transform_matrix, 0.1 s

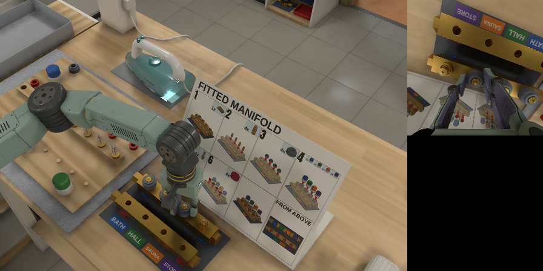R 639 -422 63, 0 0 -100, -33 95 0, 34. Base. Camera 260 -826 981, 48 43 -76, 65 -76 -1
matrix: -0.946 -0.325 0.002 0.639 -0.325 0.946 -0.002 -0.422 -0.001 -0.002 -1.000 0.063; gripper: 0.034
base: 0.000 0.000 0.000

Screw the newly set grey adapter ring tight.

matrix: -0.996 -0.087 0.009 0.640 -0.087 0.996 0.003 -0.421 -0.009 0.002 -1.000 0.063; gripper: 0.024
